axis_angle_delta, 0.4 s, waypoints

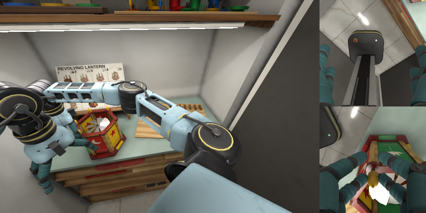R 599 -158 1031, -1 0 -100, 95 -32 -1, 13, tips 19 -15 131, 19 14 131, -19 15 131, -19 -15 131. L 403 -80 1115, 0 0 -100, 0 -100 0, 112, tips 19 66 131, 19 -66 131, -19 -66 131, -19 66 131. Base. Head -60 39. Camera 98 -75 1456, 39 -67 -63, -86 -50 0

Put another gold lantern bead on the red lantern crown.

right position: 0.0 -0.1 -1.3; rotation: -0.97 0.22 0.05 0.1; gripper: 2.2; thumb: 0.0 -0.5 0.0; index: 0.0 0.5 0.0; middle: 0.0 0.0 -0.1; ring: 0.0 -0.1 -0.2
left position: 0.0 0.0 0.0; rotation: -0.09 1.00 -0.03 0.1
base: 0.0 0.0 0.0
head: 0.1 0.1
